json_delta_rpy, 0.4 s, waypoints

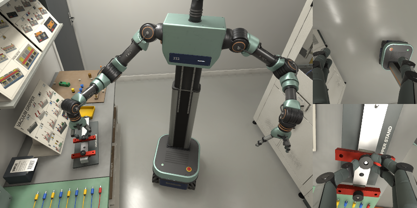R 484 -553 97, 1 5 -100, -60 80 3, 20, tips 0 -19 145, 12 19 147, -12 18 146. L 378 502 138, 0 0 -100, 0 -100 0, 126, tips 0 75 145, 12 -74 147, -12 -74 147. Base. Camera 1167 7 1046, -73 -14 -66, -19 98 1

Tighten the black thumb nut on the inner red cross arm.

{"right": {"position": {"x": -1.9, "y": -0.7, "z": 0.0}, "rotation": {"roll": -0.2, "pitch": 0.2, "yaw": -52.1}, "grip": 0.05, "thumb": {"thumb_x": 0.0, "thumb_y": 9.6, "thumb_z": -3.7}, "index": {"index_x": 0.0, "index_y": -10.6, "index_z": -3.0}, "middle": {"middle_x": 0.0, "middle_y": -6.4, "middle_z": -2.1}}, "left": {"position": {"x": 0.0, "y": 0.1, "z": 0.0}, "rotation": {"roll": 0.1, "pitch": 0.0, "yaw": 0.0}}, "base": {"forward": -0.1, "left": -0.2, "turn_left": 0.0}}
